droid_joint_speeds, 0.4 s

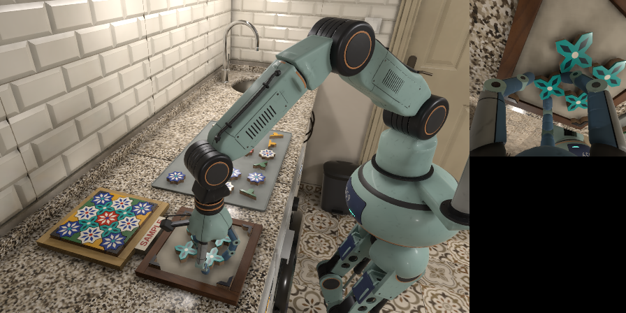R joints -29 49 77 -2 51 137, 525 292 28, -1 0 -100, -29 -96 0, 48, tips 0 -33 146, 28 15 147, -28 16 146. Torso joints 316. Base. Camera 485 795 596, -1 -86 -51, -100 0 3

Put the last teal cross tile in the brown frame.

[0.00, 0.00, 0.00, 0.00, 0.00, 0.00, 0.61, 0.000, -0.013, 0.002, 0.016, 0.009, 0.001, -0.014, 0.009, 0.002, 0.000, 0.000, 0.000, 0.000]
